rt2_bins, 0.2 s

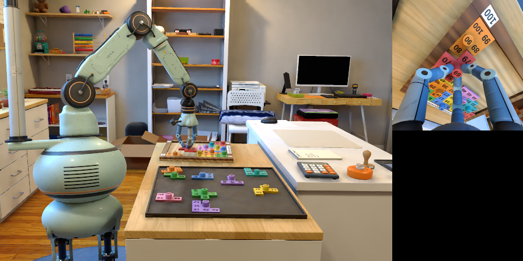R 31 -469 785, 0 0 -100, 100 -9 0, 16, tips 0 -18 146, 14 8 147, -13 7 146. Base. Camera -1521 -6 1197, 93 -30 -21, -30 -95 2

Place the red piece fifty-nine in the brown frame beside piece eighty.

0 131 126 128 129 127 121 252 128 128 128 128 128 128 128 128 128 128 128 128
